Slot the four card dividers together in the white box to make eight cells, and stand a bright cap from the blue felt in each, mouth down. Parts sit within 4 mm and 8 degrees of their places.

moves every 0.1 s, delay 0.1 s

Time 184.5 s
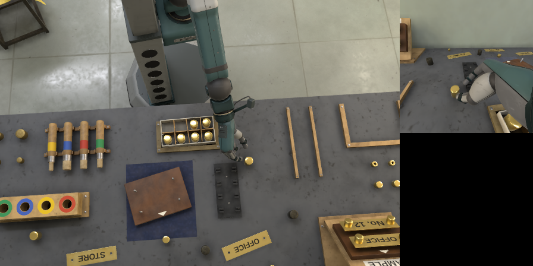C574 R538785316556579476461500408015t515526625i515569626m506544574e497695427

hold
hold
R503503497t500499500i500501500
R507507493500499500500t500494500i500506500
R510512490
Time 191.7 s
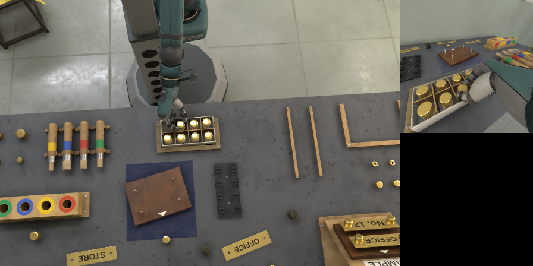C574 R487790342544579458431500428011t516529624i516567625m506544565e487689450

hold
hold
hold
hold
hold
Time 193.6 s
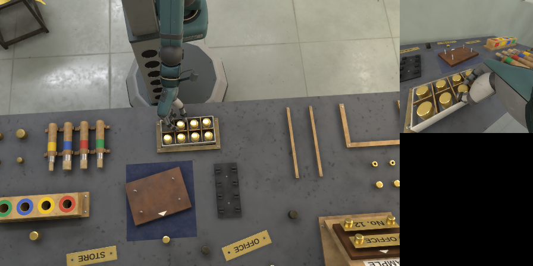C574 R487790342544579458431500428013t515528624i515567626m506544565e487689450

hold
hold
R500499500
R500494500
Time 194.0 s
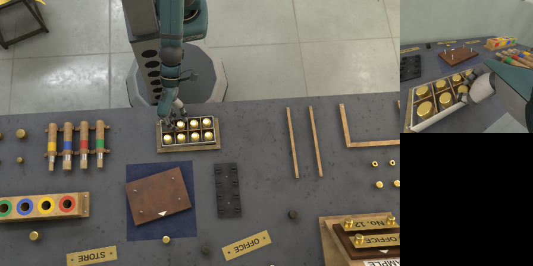C574 R487790342544579458431500428014t515527624i515568625m506544565e487689450

R500486500t500499500m500500501
R500477500m500499505
R500472500m500500506
R500475501m500500503
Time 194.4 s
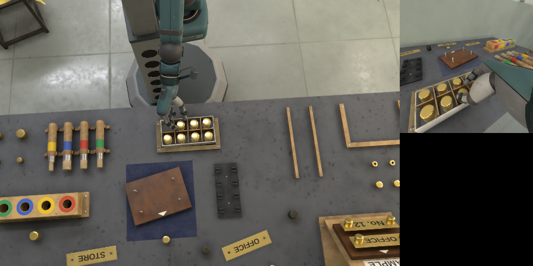C574 R487784342544579458431500428015t515526624i515569626m506544566e487688454

R500483500m500500502
R500491500m500500502
hold
Rm500500502
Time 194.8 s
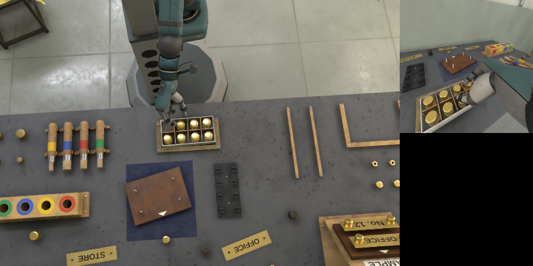C574 R487777342544579458431500428015t515526624i515569626m506544571e488688460

Rm500500502
Rm500500502
Rm500500502
hold
B495500499
B486500497
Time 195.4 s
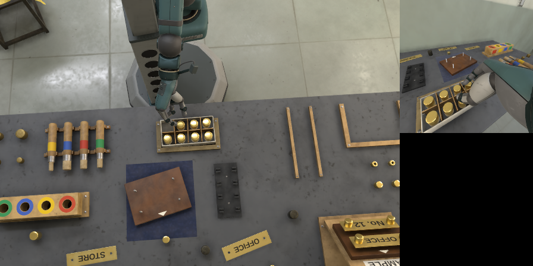C574 R487776342544579458431500428015t515526624i515569626m507543574e488688460

R499499499 B476500495
B466500494
R500500500 B456500492
B448500489
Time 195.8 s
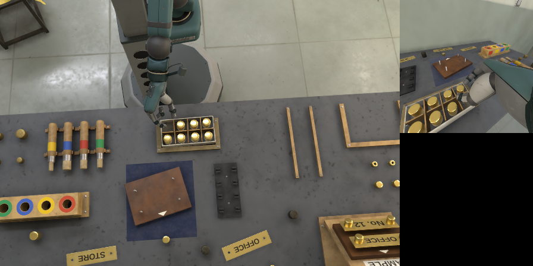C574 R476776340543579457429500429015t515526624i515569626m507543574e479688458

B442501487
B437501485
B433501485
B431501485
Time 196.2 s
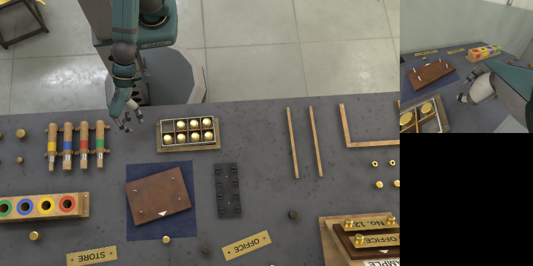C574 R452776336542579455427500432015t515526624i515569626m507543574e455688453

B432501485
B434501485
B437501485
B441501486
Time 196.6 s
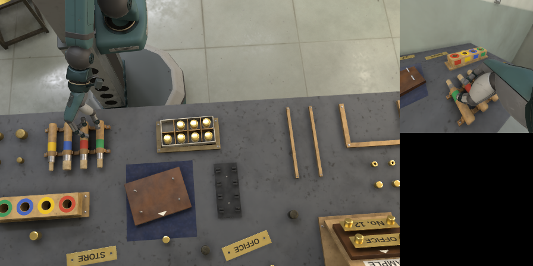C574 R413776331540579453424500435015t515526624i515569626m507543574e426688449

B447500488
B455500490
B464500491
B475500493
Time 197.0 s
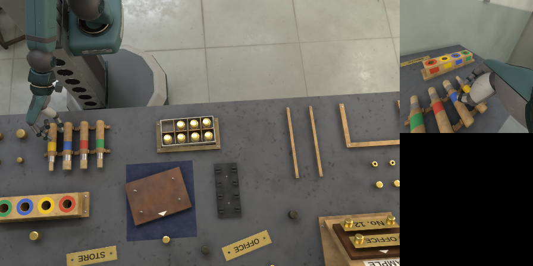C574 R386776329538579452421500438015t515526624i515569626m507543574e403688446

B485500496
hold
hold
hold
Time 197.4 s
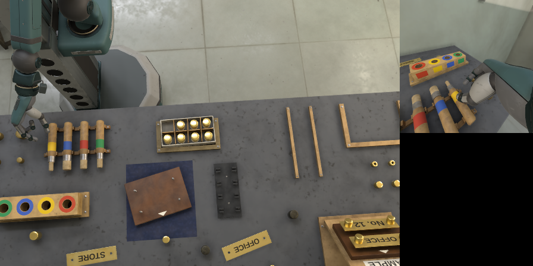C574 R377776329537579452421500439015t515526624i515569626m507543574e396688446

hold
R499498490501498501500
R499496477502497502500
R499495463503495504500
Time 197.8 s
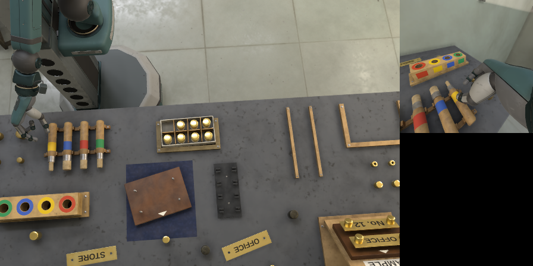C574 R377776328537580452421500438015t515526624i515569626m507543574e395688444

R498495453504493505500
R498495447505492506500
R498496446505492505500
R499497446504492505500
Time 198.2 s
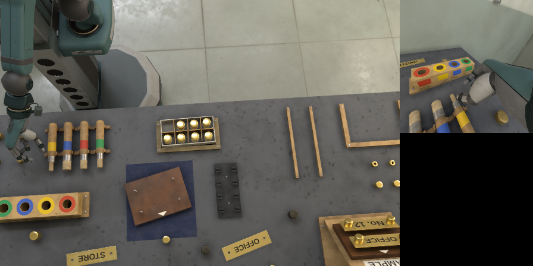C574 R376774309536585461427499431015t515526624i515569626m507543574e392690428

R499498446504492505500
R498500446504492505500
R497501446504493505500
R498503446503492505500
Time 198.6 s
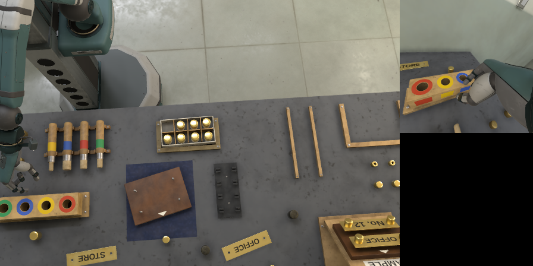C574 R375774286533590472436499423015t515526624i515569626m507543574e389697407

R498506446503492506500
R498511449503493505500
R498515454503493504500
R499516469502495504500
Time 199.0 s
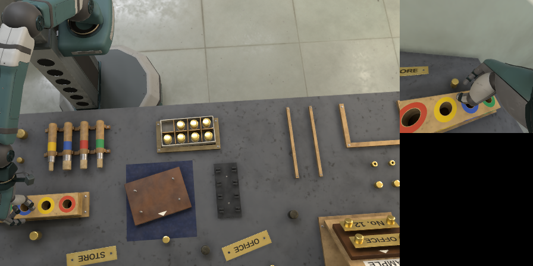C574 R374777264528594481445500416015t515526624i515569626m507543574e386713386

R500515484501497502500
R500508495500499501500
R500504498
hold
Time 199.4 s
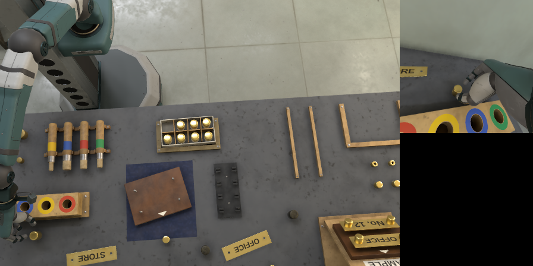C574 R374782255526596486450500414015t515526624i515569626m507543574e385724377

hold
hold
R500504495t501494500i500505500
R500508490500499500500
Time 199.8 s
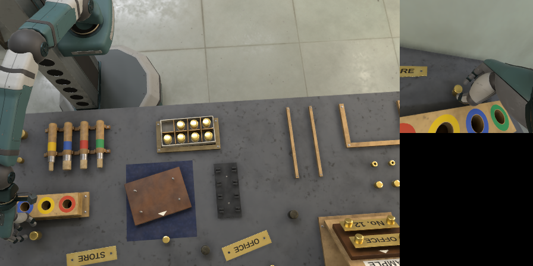C574 R374783255526596485450500414015t515526624i515569626m507543574e385724377

R500512491t500495500
R500512494
R500512498
R500512499
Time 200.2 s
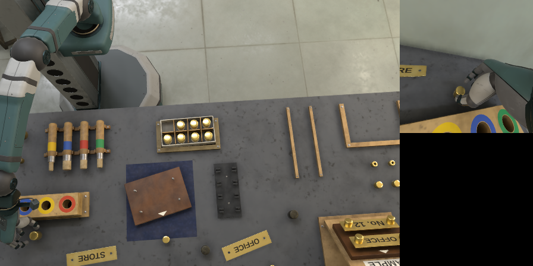C574 R374788252525596486450500413023t515520624i515574626m507544574e385729373

R500508500
R500504500
hold
R500501501500500500500
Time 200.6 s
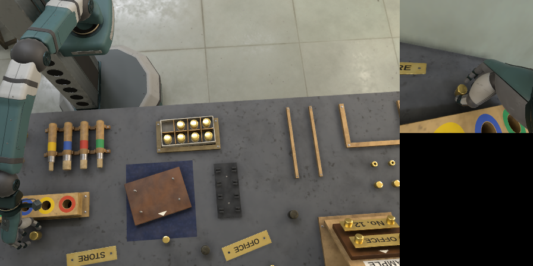C574 R374791251525596486450500413023t515520624i515574626m507544574e385730373

hold
hold
Rt500505500i500494500
hold
R500499500t500505500i500494500
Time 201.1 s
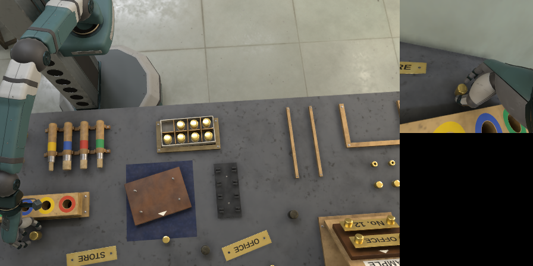C574 R374791252525596486450500413022t515521624i515573626m507544574e385730373

Rt500504500i500494500
Rt500504500i500494500
R500500500i500498499
Rt500501500i500497499
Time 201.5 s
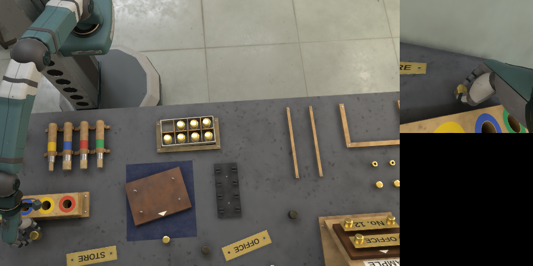C574 R374791252525596485450500413014t515526624i515566626m507544574e385730373

Rt500504499i501493498m500500498
Rt500506498i501492498m500500497
Rm500500497
R500499500m500500497
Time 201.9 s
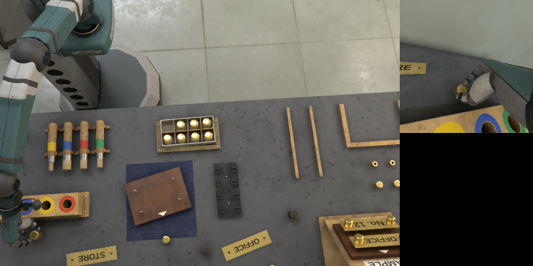C574 R374791251525596485450500413013t515526624i515564625m507544573e385730373

R500491500m500500497
R500481500m500500497
R500469500
R500462500m500500497
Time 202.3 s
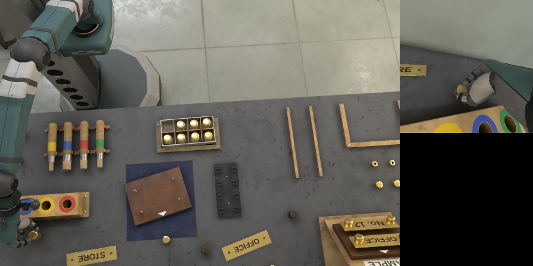C574 R374787251525596486450500413012t515526624i515564625m507544569e385729373

R500468501
R500479501
R500489500t501506499m500501498
hold
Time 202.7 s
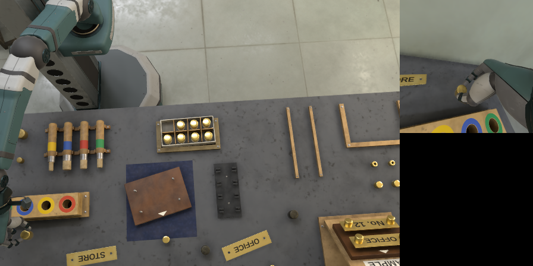C574 R374774252525596485450500413012t515526624i515564625m507544566e385728374

hold
R500499500
hold
hold
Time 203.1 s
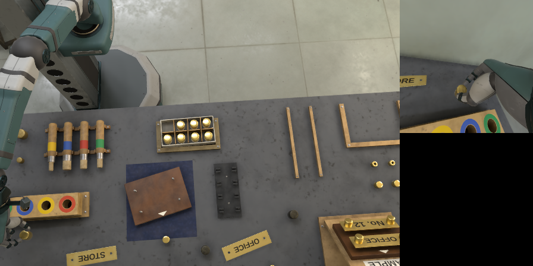C574 R374773252525596486450500413013t515526624i515564625m507545565e385728374

R499500500
B505500500
B514500500
B524500499
